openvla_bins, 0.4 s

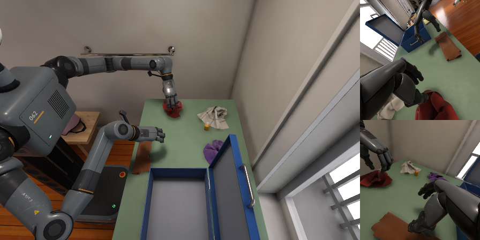R -140 76 872, -1 30 95, 100 -6 3, 77, tips 17 0 124, 28 93 125, 6 94 125, -17 93 121. L -64 -100 1025, 3 65 76, -29 -72 63, 34, tips 16 -21 124, 26 -72 124, 6 -72 125, -15 -72 121. Base. Camera 825, -2 -65 -76

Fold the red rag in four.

146 120 130 161 121 125 203 128 128 128 128 128 128 128 128 128 128 128 128 138 141 133 129 157 162 91 128 128 128 128 128 128 128 128 128 128 128 128 128 128 128
